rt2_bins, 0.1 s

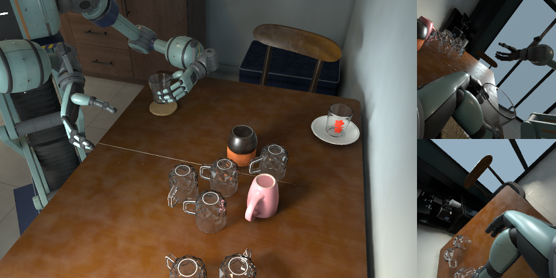R 534 131 209, 79 55 -28, 38 -79 -47, 84, tips 15 -3 124, 21 96 126, 4 96 125, -13 96 122. L 250 390 79, -31 -90 -30, -94 34 -5, 59, tips 14 -8 124, 21 -82 125, 4 -81 125, -12 -80 122. Camera 1248 49 731, -68 36 -65, 47 88 -1

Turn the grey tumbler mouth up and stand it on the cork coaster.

0 128 128 128 128 128 128 33 128 128 128 128 128 128 128 128 128 128 128 128 129 129 126 129 129 128 140 128 128 128 128 128 128 128 128 128 128 128 128
